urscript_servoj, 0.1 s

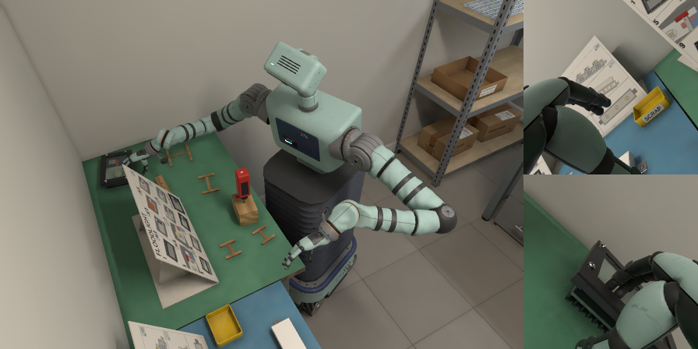R joints 6 47 18 107 34 -74 62, 499 -551 39, 29 -21 -93, 76 -54 36, 58, tips 13 4 104, 18 74 105, 3 75 105. L joints 9 77 0 141 51 -59 67, 464 267 148, 43 -13 -89, -86 23 -45, 81, tips 13 10 103, 18 -89 104, 3 -89 105. Torso joints 186. Base. Camera 985 637 1165, -51 -48 -71, -66 75 -4
servoj([0.1125, 0.8211, 0.3091, 1.8713, 0.5959, -1.2968, 1.0767]) # right
rq_move(73) # right
set_thumb([0.013, 0.004, 0.104]) # right
set_index([0.018, 0.074, 0.105]) # right
set_middle([0.003, 0.075, 0.105]) # right
servoj([0.1594, 1.3397, 0.0073, 2.4687, 0.8847, -1.0373, 1.1774]) # left
rq_move(0) # left
set_thumb([0.013, 0.010, 0.103]) # left
set_index([0.018, -0.089, 0.104]) # left
set_middle([0.003, -0.089, 0.105]) # left
set_torso([0.186])
set_base([0.000, 0.000, 0.0000])

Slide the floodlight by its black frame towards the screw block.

servoj([0.0782, 0.8251, 0.3229, 1.8891, 0.6274, -1.2825, 1.0619]) # right
rq_move(123) # right
set_index([0.016, 0.064, 0.105]) # right
set_middle([0.003, 0.061, 0.103]) # right
servoj([0.1606, 1.3412, 0.0087, 2.4713, 0.8863, -1.0404, 1.1803]) # left
set_base([0.000, 0.000, -0.0003])
